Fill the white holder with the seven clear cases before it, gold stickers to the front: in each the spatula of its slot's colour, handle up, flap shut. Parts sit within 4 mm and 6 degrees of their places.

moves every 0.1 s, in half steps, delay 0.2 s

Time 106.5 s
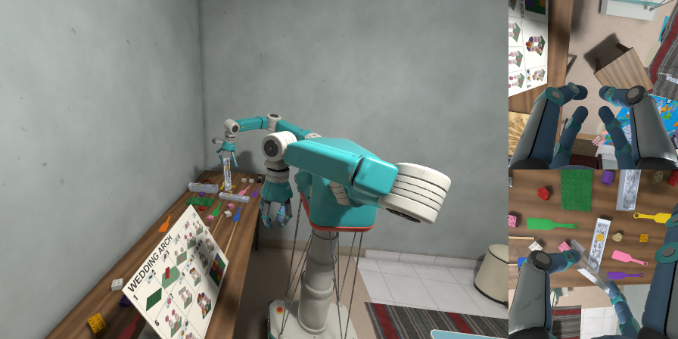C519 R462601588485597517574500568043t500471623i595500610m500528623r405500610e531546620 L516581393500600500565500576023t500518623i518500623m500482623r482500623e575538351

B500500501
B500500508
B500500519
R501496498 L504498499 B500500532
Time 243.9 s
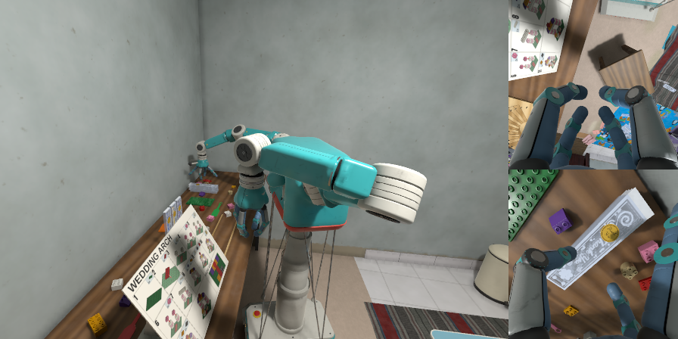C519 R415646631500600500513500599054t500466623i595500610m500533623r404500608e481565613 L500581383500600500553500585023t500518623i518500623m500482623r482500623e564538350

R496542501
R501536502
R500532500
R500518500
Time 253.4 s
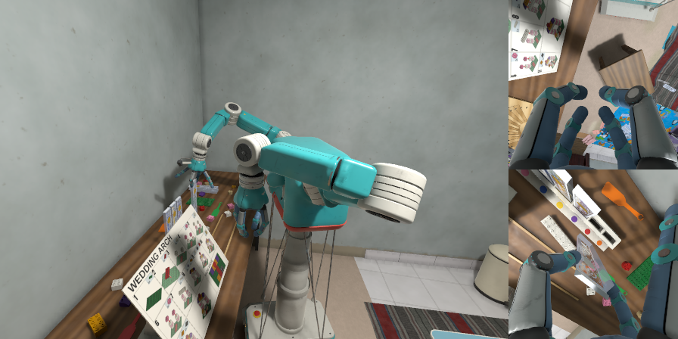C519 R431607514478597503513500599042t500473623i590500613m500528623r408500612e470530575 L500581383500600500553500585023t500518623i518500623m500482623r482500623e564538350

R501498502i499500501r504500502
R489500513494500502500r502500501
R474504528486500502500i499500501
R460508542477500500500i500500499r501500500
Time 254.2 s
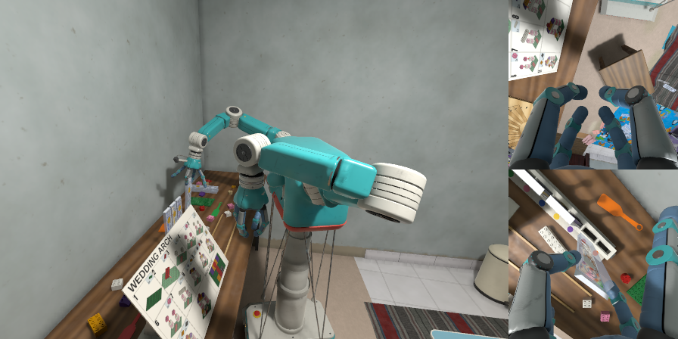C519 R421610523478596485512518598042t500473623i587500616m500528623r416500617e472535587 L500581383500600500553500585023t500518623i518500623m500482623r482500623e564538350

R495514505
R500518500
R502516501
R501510504
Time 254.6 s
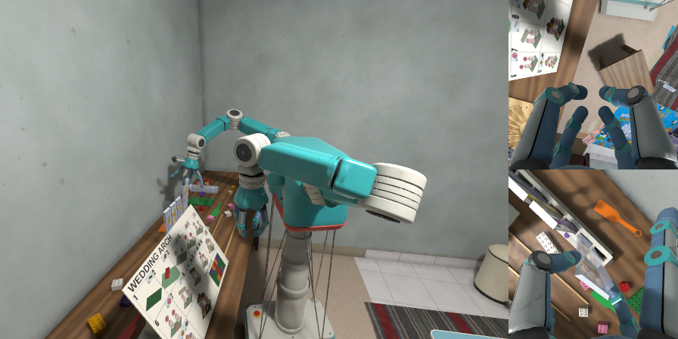C519 R418613527477595478512525596042t500473623i586500617m500528623r416500617e473540593 L500581383500600500553500585023t500518623i518500623m500482623r482500623e564538350

R502506506
R501506487512500499500
R499512465524500498500
R496518454526500497500
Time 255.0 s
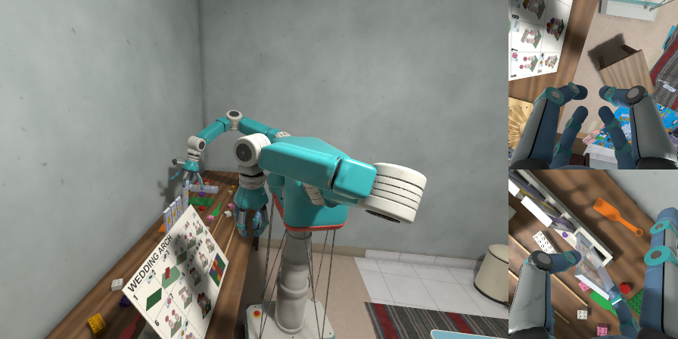C519 R418616527477595479512524596042t500473623i586500617m500528623r416500617e472541593 L500581383500600500553500585023t500518623i518500623m500482623r482500623e564538350

R497524457522500498500
R499522473514500498500e484504442
R500518484508500500500e492502463
R499514490506500500500e494508477
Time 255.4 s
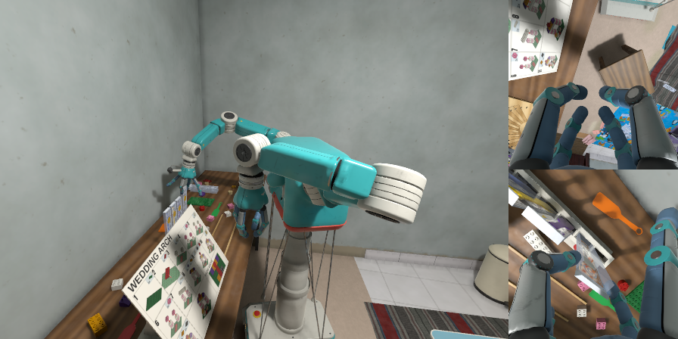C519 R417621519480598496512506599042t500473623i586500617m500528623r416500617e466542579 L500581383500600500553500585023t500518623i518500623m500482623r482500623e564538350

R500512494
R501506498502500499500
R502500499
hold
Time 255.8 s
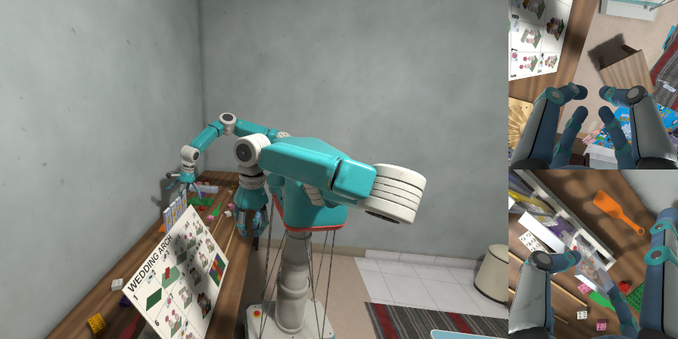C519 R417624517480598500512503599042t500473623i586500617m500528623r416500617e465543573 L500581383500600500553500585023t500518623i518500623m500482623r482500623e564538350

hold
Rt500503499i503500498m500496499
Rt500501500i501500499m500498500
Rt500499500i501500500m500501500
Rt500498500m500502500
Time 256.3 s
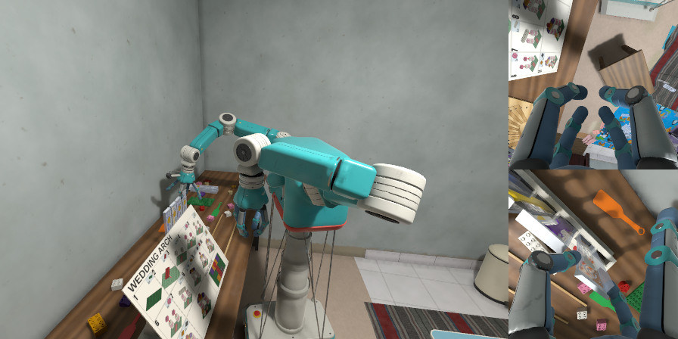C519 R417624517480598500512502599042t500473623i586500617m500528623r416500617e465543572 L500581383500600500553500585023t500518623i518500623m500482623r482500623e564538350

Rt500497500i499500501m500503500
Rt500497500i499500501m500503500
hold
Rt500498500i505500497m500502500r495500497
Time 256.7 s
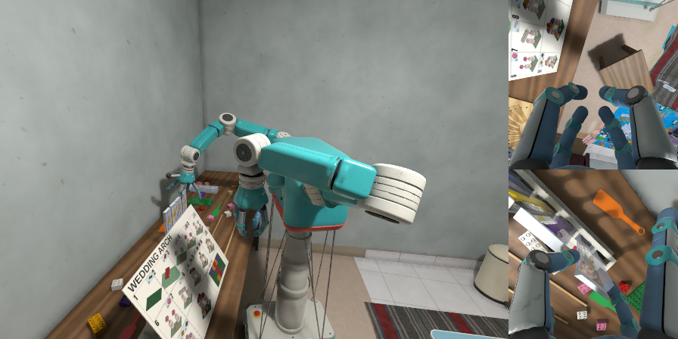C519 R417624517480598500512502599046t500470623i586500617m500530623r416500617e465543572 L500581383500600500553500585023t500518623i518500623m500482623r482500623e564538350

Ri507500494r493500496
Rt500499500i508500494m500501500r493500496
R502494499t500499500i507500494r494500496
R506470500r495500496
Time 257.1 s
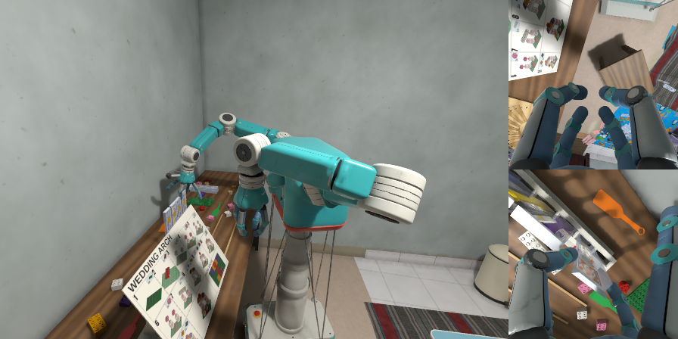C519 R417624517480598500512502599051t500468623i589500614m500532623r411500614e465543572 L500581383500600500553500585023t500518623i518500623m500482623r482500623e564538350

R513444501i503500498
R516432500r497500497
R515434500i501500499r498500498
R508456500
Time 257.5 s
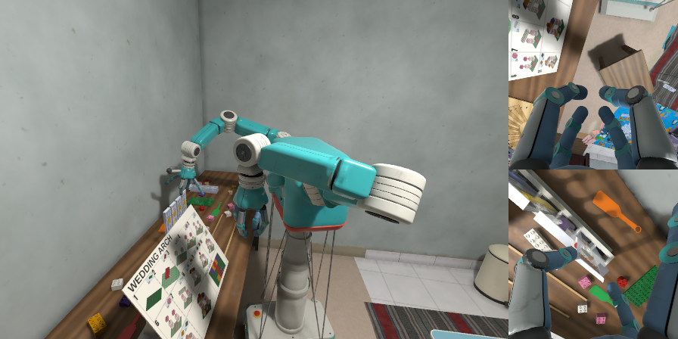C519 R418617517480598500512502599052t500467623i596500609m500532623r406500610e466540574 L500581383500600500553500585023t500518623i518500623m500482623r482500623e564538350

Ri502500498
R502496499
hold
hold
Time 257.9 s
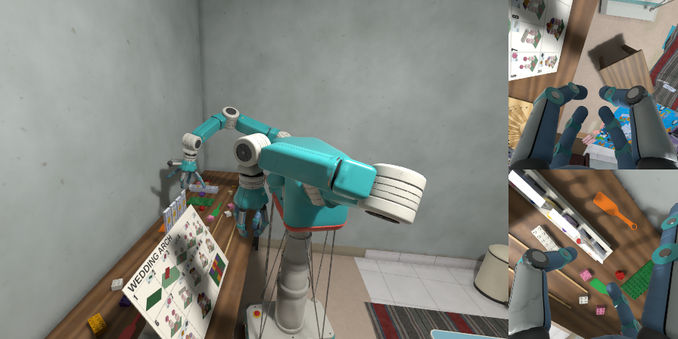C519 R419610517480598500512502599052t500467623i594500611m500532623r404500609e468535575 L500581383500600500553500585023t500518623i518500623m500482623r482500623e564538350

Rm500501500
Rt500493502m500507502
Rt500480504m500520504
Rt500468502m500531502
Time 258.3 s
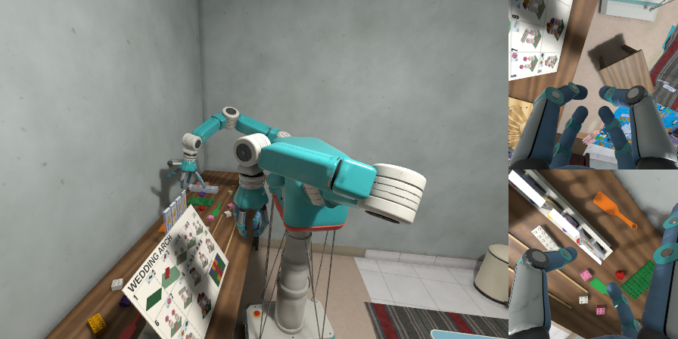C519 R420610517480598500512502599052t500467623i595500610m500533623r404500609e468535575 L500581383500600500553500585023t500518623i518500623m500482623r482500623e564538350

Rt500470499m500533499
Rt500480497m500524496
Rt500487497
Rt500493498
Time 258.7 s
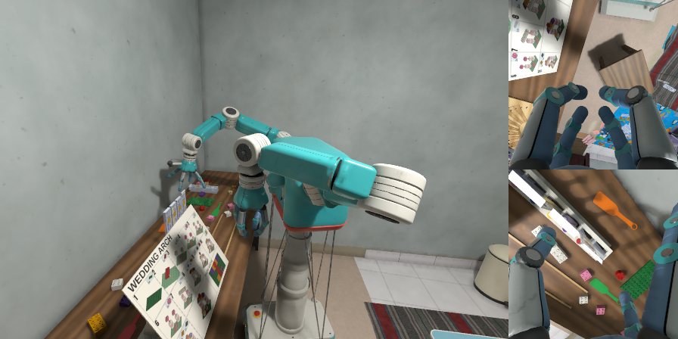C519 R420610517480598500512502599115t500435626i595500610m500564626r404500609e468535575 L500581383500600500553500585023t500518623i518500623m500482623r482500623e564538350

hold
Rt500500499m500501500
Rt500501500
hold
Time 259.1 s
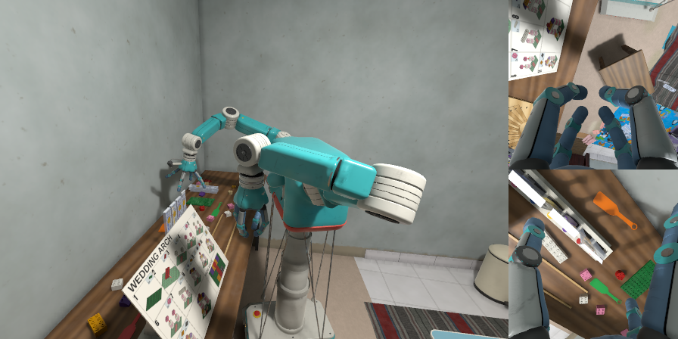C519 R420610517480598500512502599126t500426623i595500610m500572623r404500609e468535575 L500581383500600500553500585023t500518623i518500623m500482623r482500623e564538350

R502490501t500506500i501500499m500494500
R502464501t500513500m500488500
R502432499m500488500
R502396499t500510500m500489500
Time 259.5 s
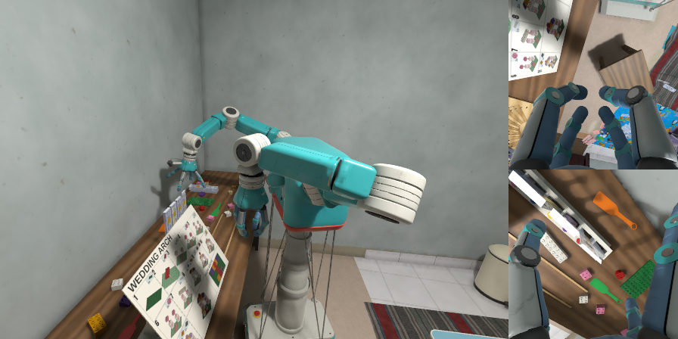C519 R420608517480598500512502599126t500430623i595500610m500570624r404500609e468535575 L500581383500600500553500585023t500518623i518500623m500482623r482500623e564538350

R502380501t500507500m500489500e524450498
R502396501t500505500m500489500
R502426499t500505500m500489500
R500460500t500505500m500489500
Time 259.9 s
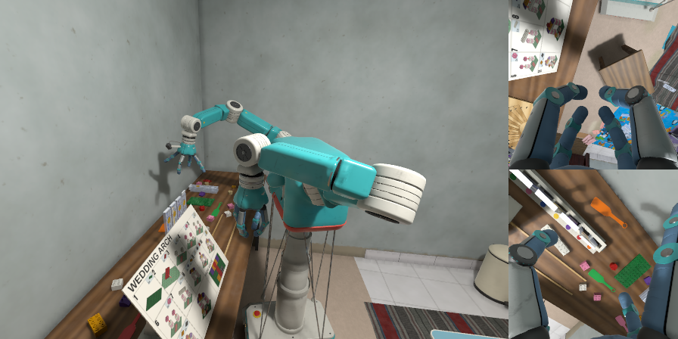C519 R420587517480598500512502599099t500443623i595500610m500555624r404500609e472527575 L500581383500600500553500585023t500518623i518500623m500482623r482500623e564538350

Rt500507500m500489497
Rt500508500m500488493
Rt500508500m500488490
Rt500508498m500488490
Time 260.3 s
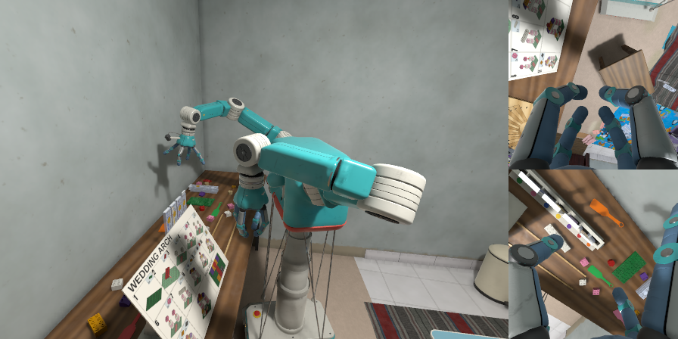C519 R419580517480598500512502599079t500450623i595500610m500542622r404500609e474523575 L500581383500600500553500585023t500518623i518500623m500482623r482500623e564538350

Rt500507496m500489493 B500500501
Rt500509493m500489497 B500500505
Rt500512490m500490499 B500500513
Rt500513492m500495500 B500500522
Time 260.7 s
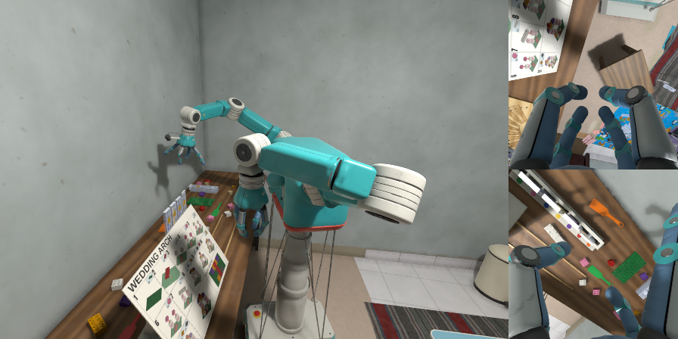C519 R419580517480598500512502599055t500460621i594500610m500528612r404500609e474523575 L500581383500600500553500585023t500518623i518500623m500482623r482500623e564538350

R506496498m500495500 B500500531
Rt500506498m500496500 L504498499 B500502537
Rt500505499 L502498499 B500503544
R498498499t500505499 B500504550
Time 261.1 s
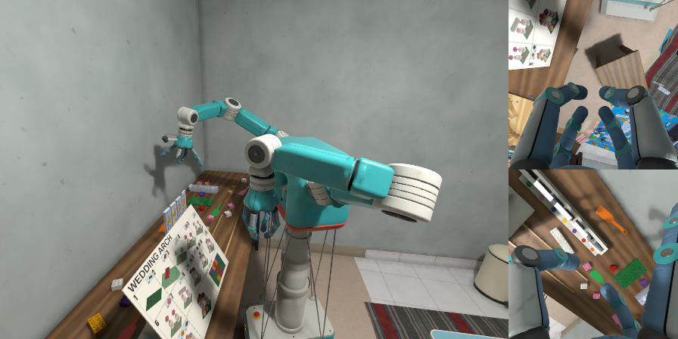C519 R418580508480598499505502600034t500473612i594500610m500521611r404500609e469523571 L508581380500600500547500588023t500518623i518500623m500482623r482500623e572538351

Rt500506500 L502498499 B501505557
Rt500503499m500497498 B501507562
R499498498t500501500m500500499 B500508566
Rt500501499m500498499 B500510570
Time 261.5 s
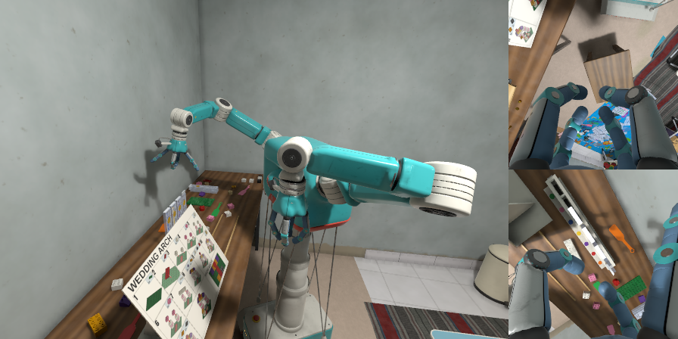C519 R417580487481598496490502599026t500479611i595500610m500518611r404500609e458523558 L526581374499600500532500595023t500518623i518500623m500482623r482500623e592538356

Rt500504498i499500500m500494497r502500502 B501512575
R502498499t500500501i502500498m500501501r499500500 L502498499 B501515579
Rt500501501 L501498498 B502517579
Ri502500498 B503519578
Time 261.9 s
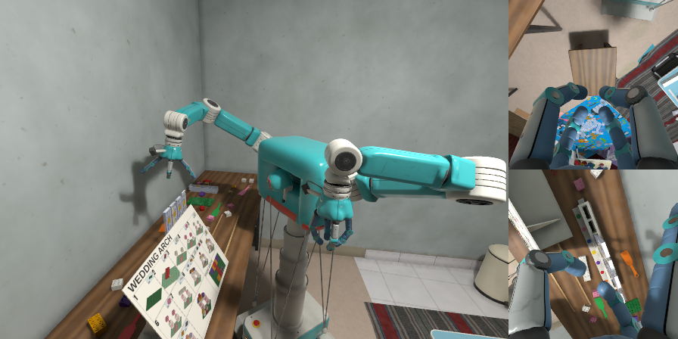C519 R421580458482598492468502595020t500482610i593500611m500515609r405500609e446523537 L552581372500600500511500599023t500518623i518500623m500482623r482500623e620538368

Ri502500498 B503522575
R499498498i502500498 B502524571
Ri502500498 B502526572
B501528572
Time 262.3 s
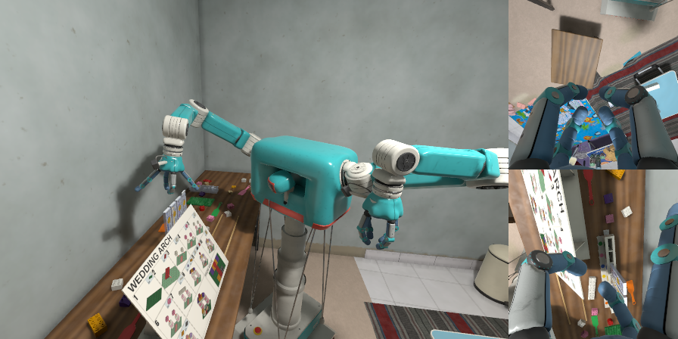C519 R432580426485598487446502584023t500481611i592500612m500518611r404500608e437523509 L580581376500600500486500599023t500518623i518500623m500482623r482500623e648538390

Ri502500498 B501531567
Ri502500498 B501534562
Ri502500498 B501536559
B500538548
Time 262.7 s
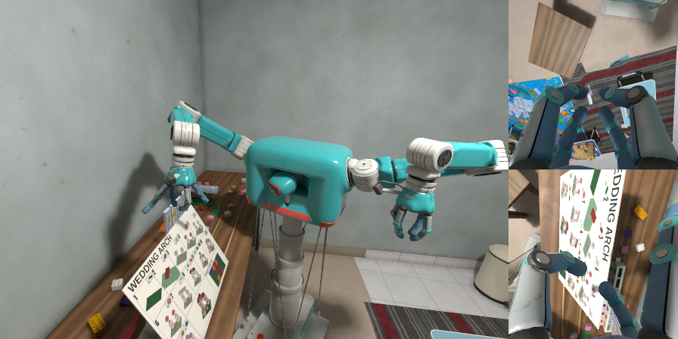C519 R450580398488598484427502568023t500482611i591500613m500518611r404500608e435523480 L606581385500600500462500593023t500518623i518500623m500482623r482500623e668538415

R498498501 B499541539
Ri504500497 L498498501 B499542538
R501498502 B498544535
B498546524
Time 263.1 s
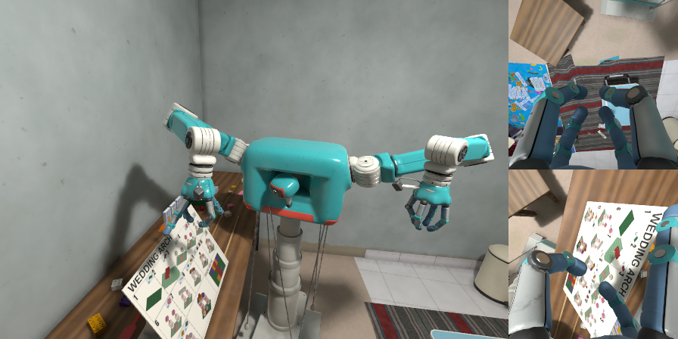C519 R467580380491598482416502553023t500482611i590500614m500518611r404500608e437523456 L623581396500600500446500584023t500518623i518500623m500482623r482500623e679538438

Ri503500497 B497547522
Ri503500497 B497548516
Ri503500497 L499498498 B496550507
R499496502i502500498 B496550503
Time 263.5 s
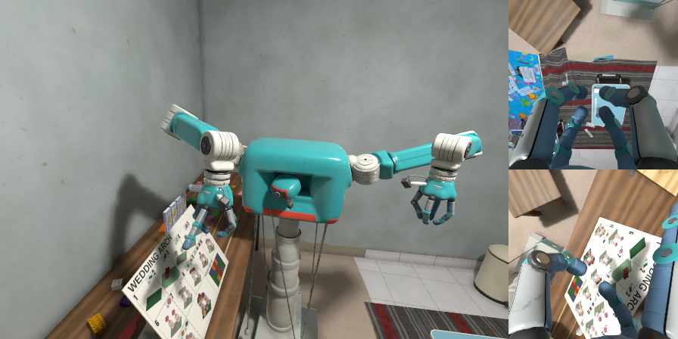C519 R478580371493598481410502544023t500482611i593500611m500518611r404500608e441523442 L631581403500600500437500578023t500518623i518500623m500482623r482500623e683538453

hold
hold
Ri502500498
Ri502500498
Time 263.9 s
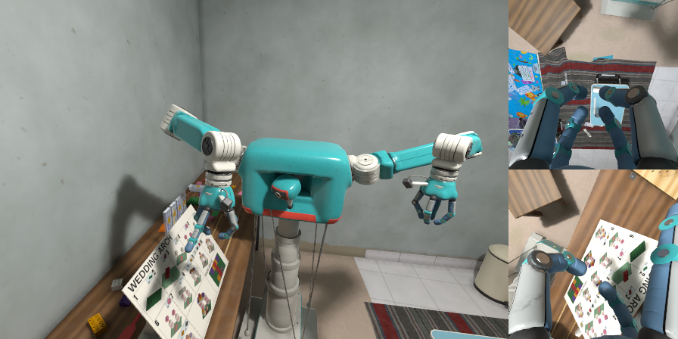C519 R479580370493598481410502544023t500482611i592500612m500518611r404500608e441523440 L632581403500600500437500577023t500518623i518500623m500482623r482500623e683538454

Ri502500498
hold
hold
hold
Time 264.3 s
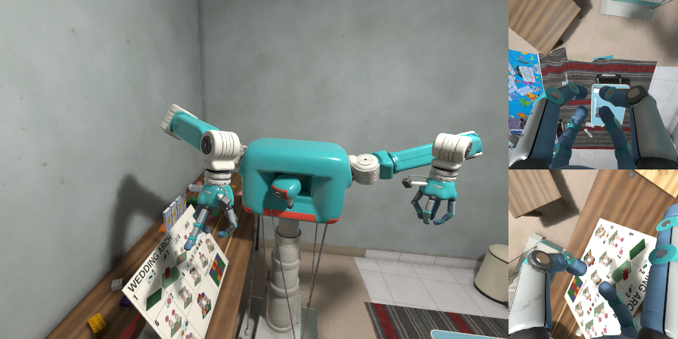C519 R478579371493598481410502544023t500482611i590500613m500518611r404500608e441523441 L631581403500600500437500578023t500518623i518500623m500482623r482500623e683538453

R502496506
hold
R486500504500508500500 B500500500
R464502512502520499500
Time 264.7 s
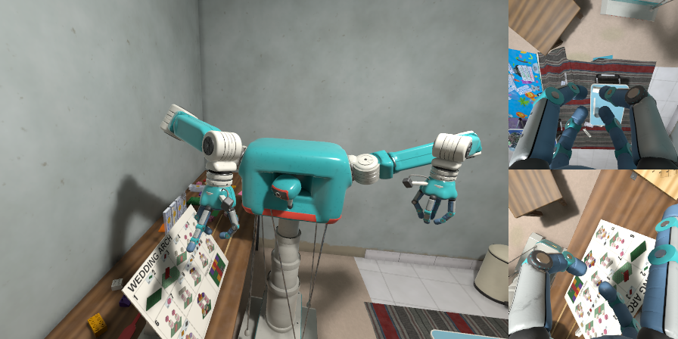C519 R479580370493598481410502543023t500482611i590500614m500518611r404500608e441523440 L632581404500600500436500577023t500518623i518500623m500482623r482500623e683538454

R432504523503536497500
R411506537503550497500 L506496509500498500500
R399502546503558497500
R385508544505564496500 L499498502
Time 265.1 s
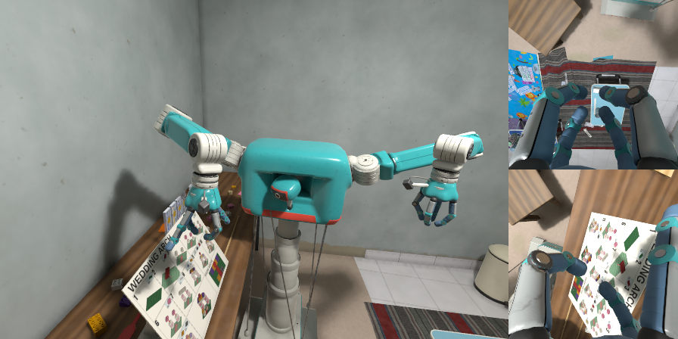C519 R468581373491598484420502561023t500482611i590500614m500518611r404500608e436523443 L631582402500600500436500577023t500518623i518500623m500482623r482500623e683538453

R379512541505566496500e448502552 L496500495500502500500
R381512543503568495500e452502552 L499498496
R385508548503568495500
R383508551503568495500 L499496504
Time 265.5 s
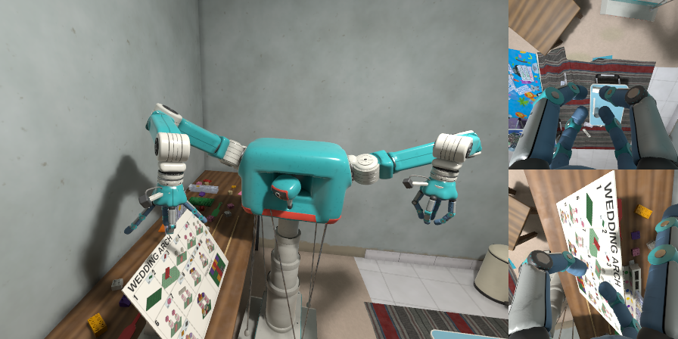C519 R443583383488599493458502591023t500482611i590500614m500518611r404500608e425524453 L632582403500600500436500577023t500518623i518500623m500482623r482500623e683538455

R384510544503568495500
R385512542500570494500
R401524539500570494500 L500498500
R426544533500570494500e482518519
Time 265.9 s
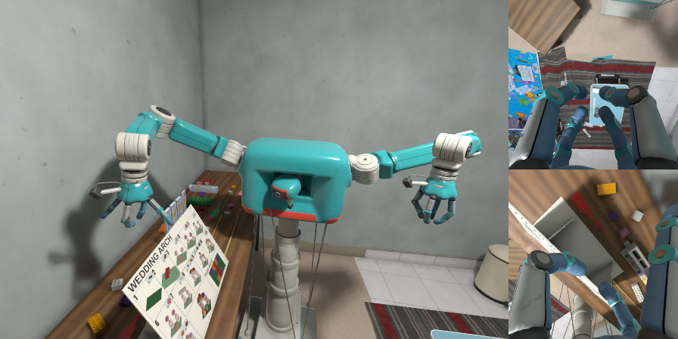C519 R418586393490600500509501600023t500482611i590500614m500518611r404500608e415527464 L632581404500600500436500577023t500518623i518500623m500482623r482500623e683538455

R458570520498570494500
R489594507499570496500
R511610501499568496500
R520618499496570495500
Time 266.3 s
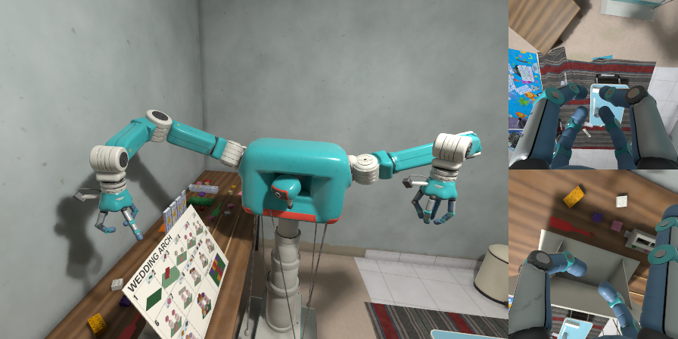C519 R405598399496600503559500581023t500482611i590500614m500518611r404500608e410531470 L632581403500600500436500577023t500518623i518500623m500482623r482500623e683538454

R522620498495570495500
R520620497495570497500e503536466
R520620497495570497500e506538463
R519618495493568498500e503552466
